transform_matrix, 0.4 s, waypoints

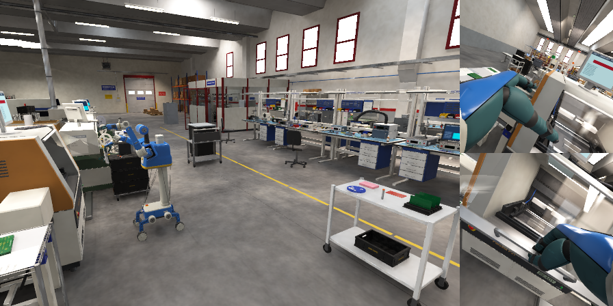R 513 -143 1115, 15 21 -97, 99 0 15, 0, tips 16 43 123, 21 52 126, 6 46 122. L 533 411 1475, 69 -63 -35, -70 -70 -14, 96, tips 15 12 123, 21 -106 124, 4 -106 125. Base. Camera 562 3159 1805, -46 -86 -23, -88 48 -1
right matrix: -0.033 0.988 0.149 0.513 0.979 0.001 0.206 -0.143 0.203 0.153 -0.967 1.115; gripper: 0.000; thumb: 0.016 0.043 0.123; index: 0.021 0.052 0.126; middle: 0.006 0.046 0.122
left matrix: 0.154 -0.703 0.694 0.533 -0.340 -0.697 -0.631 0.411 0.928 -0.139 -0.346 1.475; gripper: 0.096; thumb: 0.015 0.012 0.123; index: 0.021 -0.106 0.124; middle: 0.004 -0.106 0.125
base: 0.000 0.000 0.000

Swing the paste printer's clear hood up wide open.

right matrix: -0.044 0.986 0.163 0.476 0.977 0.009 0.213 -0.142 0.208 0.169 -0.963 1.234; thumb: 0.021 0.076 0.104; index: 0.018 0.025 0.111; middle: 0.005 0.041 0.118
left matrix: 0.152 -0.703 0.695 0.530 -0.339 -0.697 -0.632 0.412 0.929 -0.139 -0.344 1.476
